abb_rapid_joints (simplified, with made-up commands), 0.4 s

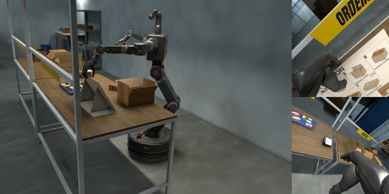R joints 45 69 -24 93 81 -71 -8, 499 -430 1114, 8 3 -100, 94 34 8, 96, tips 15 -12 123, 22 104 125, 4 106 125, -13 107 122, -28 103 103. L joints 63 87 -65 70 75 -58 28, 412 698 1035, -6 -5 -100, -77 -64 8, 40, tips 15 -19 124, 21 -74 126, 4 -75 125, -13 -75 121, -27 -77 109. Torso joints 381. Base. Camera -338 2358 1491, 16 -93 -32, -98 -19 5
T_ROB_R: MoveAbsJ [45.0,68.8,-24.0,92.9,80.6,-71.4,-7.8], v10, fine, tool0;
T_ROB_R: g_MoveTo 96.0;
T_ROB_R: Set_thumb [15.4,-11.7,122.9];
T_ROB_R: Set_index [21.6,104.1,124.8];
T_ROB_R: Set_middle [3.8,105.9,125.2];
T_ROB_R: Set_ring [-12.5,107.0,121.7];
T_ROB_R: Set_little [-28.0,103.1,103.0];
T_ROB_L: MoveAbsJ [62.8,86.5,-65.0,70.5,75.0,-57.7,27.8], v10, fine, tool0;
T_ROB_L: g_MoveTo 39.9;
T_ROB_L: Set_thumb [14.6,-19.5,124.2];
T_ROB_L: Set_index [21.2,-74.2,125.6];
T_ROB_L: Set_middle [3.6,-74.6,125.0];
T_ROB_L: Set_ring [-12.7,-74.7,121.4];
T_ROB_L: Set_little [-27.4,-77.0,108.7];
Set_torso [381.1];
Set_base [0.0,0.0,0.0];

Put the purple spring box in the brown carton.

T_ROB_R: MoveAbsJ [43.8,69.9,-23.4,93.4,81.8,-70.8,-8.6], v20, fine, tool0;
T_ROB_R: g_MoveTo 95.8;
T_ROB_R: Set_thumb [15.3,-6.8,123.9];
T_ROB_R: Set_index [21.1,102.9,125.0];
T_ROB_R: Set_middle [3.8,103.5,125.2];
T_ROB_R: Set_ring [-12.5,104.5,121.7];
T_ROB_R: Set_little [-28.1,101.7,103.5];
T_ROB_L: MoveAbsJ [63.3,86.2,-64.6,70.1,74.7,-58.3,27.5], v10, fine, tool0;
T_ROB_L: g_MoveTo 40.3;
T_ROB_L: Set_thumb [14.6,-19.0,124.2];
T_ROB_L: Set_index [21.2,-74.1,125.6];
T_ROB_L: Set_middle [3.6,-75.3,124.8];
T_ROB_L: Set_ring [-12.8,-75.3,121.9];
T_ROB_L: Set_little [-27.1,-76.8,109.2];
Set_base [-0.1,0.2,0.0];
